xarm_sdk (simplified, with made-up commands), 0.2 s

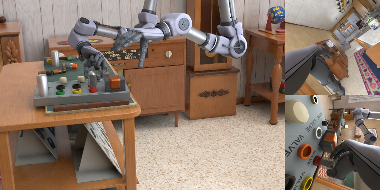R 467 -24 111, 49 64 -59, -79 61 -1, 33, tips 12 22 124, 23 70 125, 5 71 125, -12 43 56, -28 40 51. L 454 281 250, 59 4 -80, -80 5 -59, 96, tips 15 12 123, 26 -105 124, 5 -106 125, -16 -106 122, -40 -102 103. Base. Camera 1085 1566 573, -45 -84 -31, -88 48 -2
right.set_servo_cartesian([467.0, -24.2, 111.4, -179.2, 53.7, -126.7])
right.set_gripper_position(295)
right.move_thumb(12.4, 21.8, 124.2)
right.move_index(22.5, 69.6, 125.4)
right.move_middle(5.0, 70.7, 125.5)
right.move_ring(-11.8, 42.6, 55.6)
right.move_little(-27.7, 39.9, 50.6)
left.set_servo_cartesian([454.5, 281.4, 250.4, -143.6, 3.5, -91.0])
left.set_gripper_position(850)
left.move_thumb(15.0, 12.0, 123.1)
left.move_index(25.9, -105.4, 124.4)
left.move_middle(5.0, -106.2, 125.3)
left.move_ring(-16.1, -106.3, 121.7)
left.move_little(-39.7, -102.0, 103.2)
base.move(0.0, 0.0, 0.0)

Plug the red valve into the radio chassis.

right.set_servo_cartesian([467.5, -24.1, 111.7, -179.2, 53.7, -126.9])
right.set_gripper_position(303)
right.move_thumb(12.4, 21.8, 123.2)
right.move_index(22.5, 70.9, 125.4)
right.move_middle(5.0, 72.0, 125.4)
right.move_ring(-11.5, 41.8, 56.1)
right.move_little(-27.3, 39.2, 51.0)
left.set_servo_cartesian([454.7, 281.5, 250.2, -143.6, 3.5, -91.0])
base.move(0.0, 0.1, 0.0)
